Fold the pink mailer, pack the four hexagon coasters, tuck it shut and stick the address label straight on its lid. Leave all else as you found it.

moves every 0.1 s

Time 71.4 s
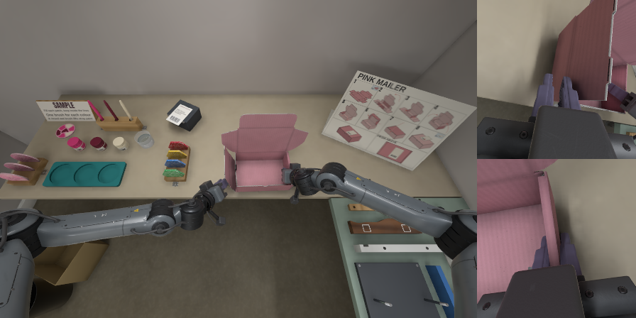C562 R547683335496583556600501505013e613599257 L481666317539561569582442505020e376602262 E500562

L522496516496504495540
L520501517494504500500
L521505516494504502500
L518512515496502503500
L514517514498501505500
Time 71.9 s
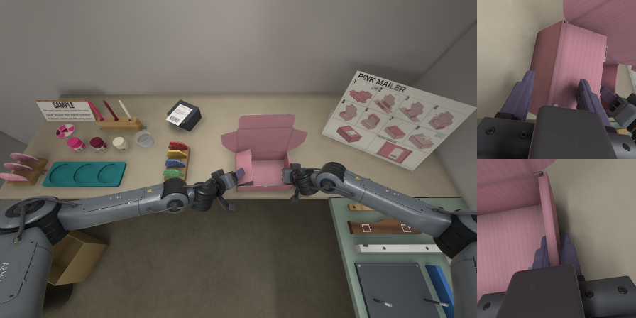C562 R548683335498582557600499505013e613599258 L492667326544566561581441505060e385603269 E500562

L511522511498501512500
L508522510498500518470e537502521
L502519508498499523500e541502520
L496517506498499525500e543504516
L494513504498500522500e539504512
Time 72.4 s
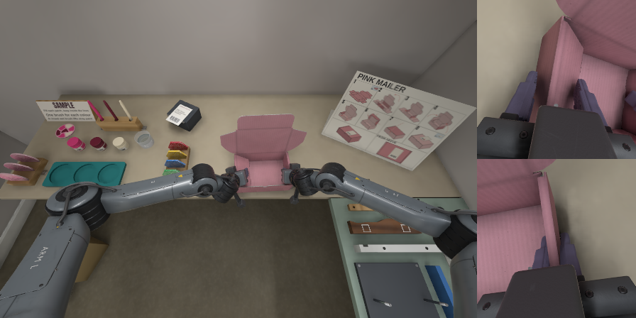C562 R547683335497582557600500505013e612599258 L495678331519579559596472506046e405605278 E500562

L495510503499500518500
L498509502499500516500
L497510500499500515490
L497507499499500509490
L496506499499499503490
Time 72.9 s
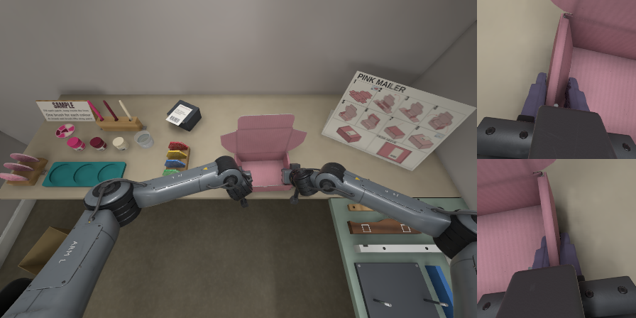C562 R547683335498582557600500505013e612599258 L493681332498581558600498506029e419607280 E500562

L495505499499499502490
L495505499499499503490
L494504499499499503490
L494504499499499503490
L493503499
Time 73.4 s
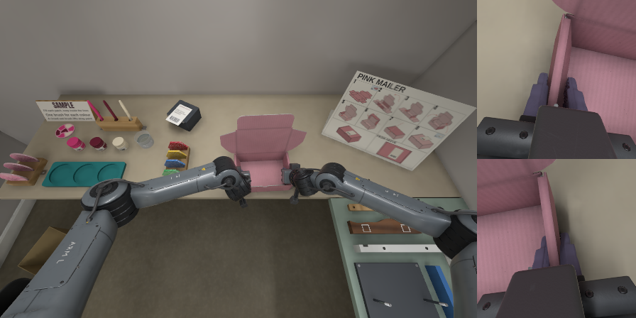C562 R547683335497582557600500505013e612599258 L493681331499581558600497506025e418607280 E500562

hold
L495503500499499503490
L496503500499499503490
L496504500499499503490
L497504500499499503491
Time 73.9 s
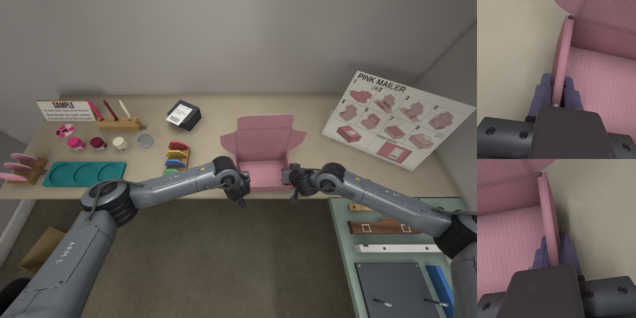C562 R547683335497582557600500505013e613599258 L491681331499582558600498506017e418607280 E500562

L498504500499499503491
L498504500499500502492
L498504500500500502492
hold
L499504500
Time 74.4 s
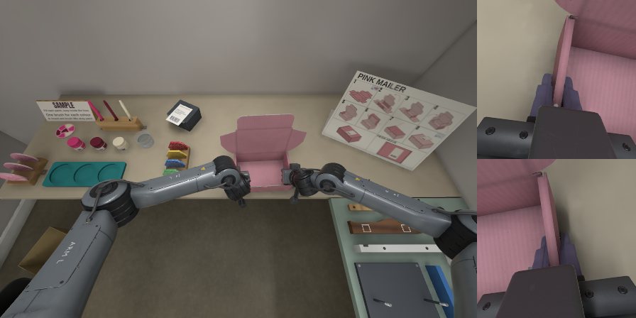C562 R547683335497582557600500505013e613599258 L491681331498582558600499506015e418608280 E500562

L500500499500500500500
hold
hold
L501500500500500499493
L500500500500500500493
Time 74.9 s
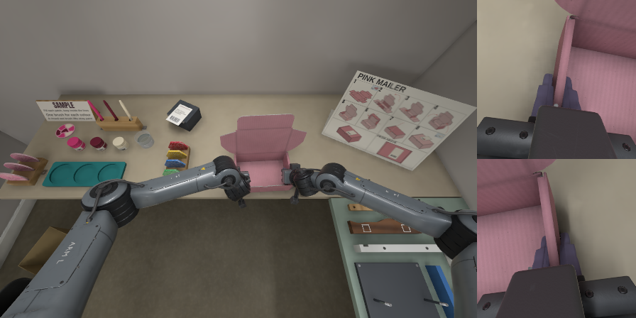C562 R547683335497582557600500506013e613599258 L491680331497582558600499505013e418608280 E500562

L500500500500500500494
hold
hold
L500500500500500500500
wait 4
L500500500500500500510
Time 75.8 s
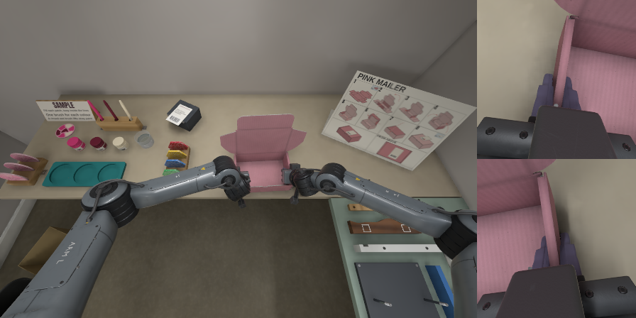C562 R547683335497582557600500506013e613599258 L491681331497582558600500505013e418608280 E500562

hold
hold
hold
L500503500
L500508500500499500491
L500511500
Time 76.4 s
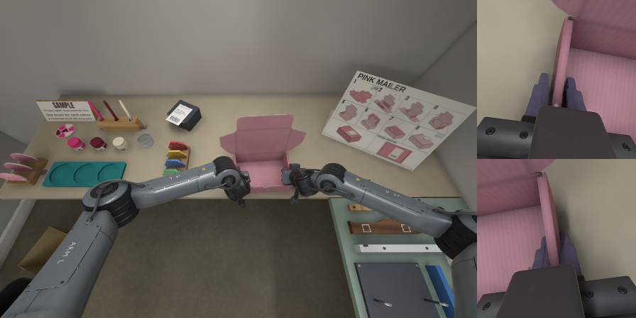C562 R547683334496582557600500506013e613599257 L491682331497582558600500506023e418608280 E500562

L500510500
L499511500
L499510501501499501500
hold
hold
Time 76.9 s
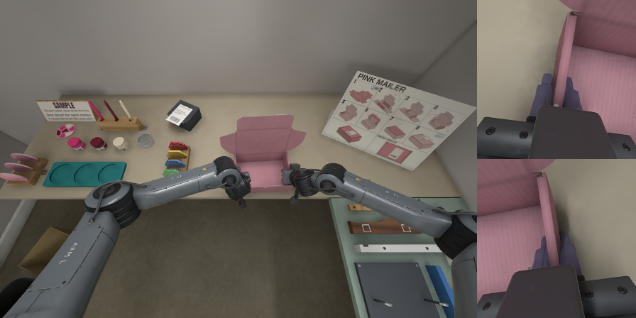C562 R547683334497582557600500506013e613599257 L491683331497583556600500506016e419609280 E500562

hold
hold
L500512501
L500515501
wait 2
L500511501502500500514
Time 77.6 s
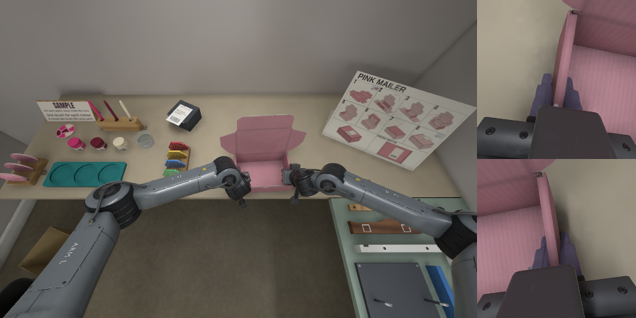C562 R547683334497582557600500506013e613599257 L491684331497583555600500506016e419609279 E500562

L501508501
L502505501
L503501501
L504499501
L504498501
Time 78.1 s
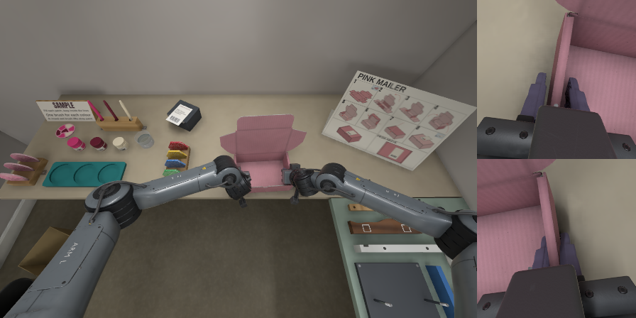C562 R547683334497582557600500506013e613599257 L492682331497583556600499506030e419609280 E500562

L503499500
L502501500502499501470
hold
L499500500
hold
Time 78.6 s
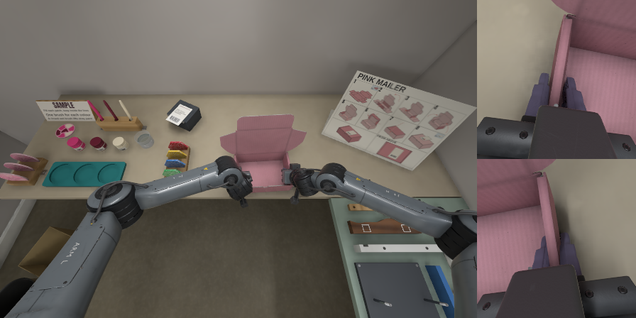C562 R547683335497582557600500506013e613599257 L492682332496582557600500507020e420609280 E500562

L499499499
L499499499
L500499500
L499499500e501496502
L499499500
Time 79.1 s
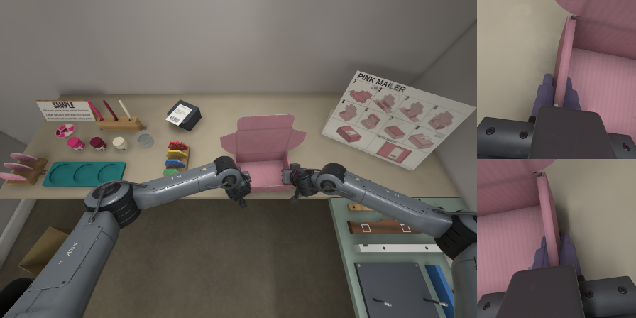C562 R547683335497582557600500506013e613599257 L491682331496582557600500507013e419609280 E500562

hold
L500499500
hold
hold
L500500500500500499508
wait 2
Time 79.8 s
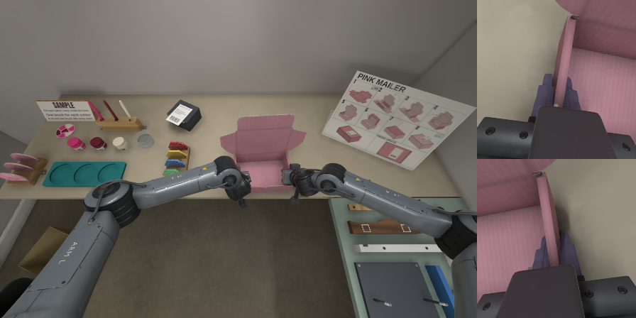C562 R547683334496582557600500506013e613599257 L491682331496582557600500507013e419608280 E500562

hold
hold
L500503500
L500507500
L500509500
L500511500
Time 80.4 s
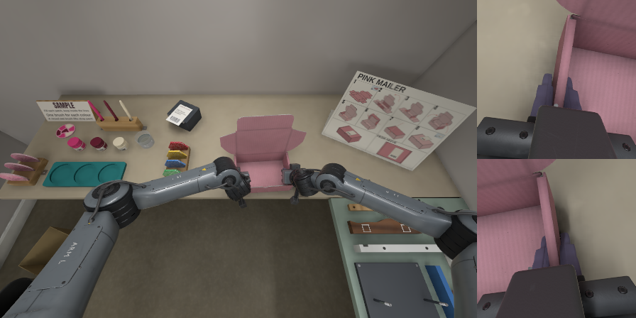C562 R547683335497582557600500506013e613599257 L491683331497582557600500506014e419609280 E500562

L500511500
hold
hold
hold
hold
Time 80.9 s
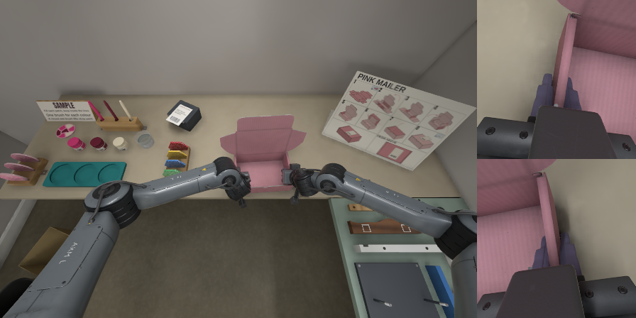C562 R547683335497582557600500506013e613599257 L491683331497582557600500506014e419609280 E500562

hold
L500506500501500500516
L500504500
L500502500
L499498499
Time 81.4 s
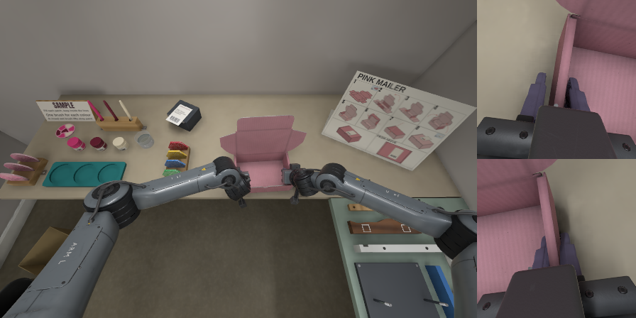C562 R547683335497582557600500506013e613599257 L491683331497582557600499506030e419609280 E500562

L498486499499500496500
L497473498496501492496e482491501
L491464498493506492500e473484502
L486462498491511493500
L479473498491518498500
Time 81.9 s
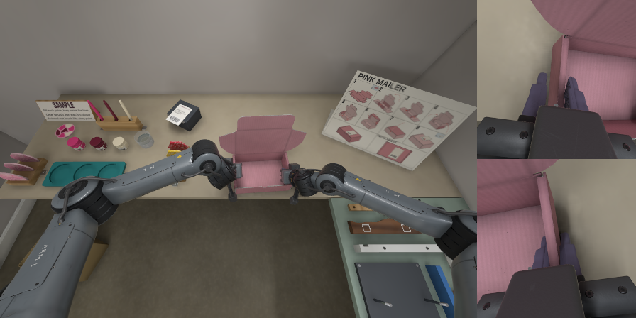C562 R545682334494582557600502507013e613599257 L487666330514588546599487495028e407603280 E500562

R504501501 L473485498493523505500
R507503503 L467492499495525509500
R496501504 L471494498496526508500
R491501505500501500500 L472497498496525508500
R486501507500502500500 L472497498496525508500e486482499
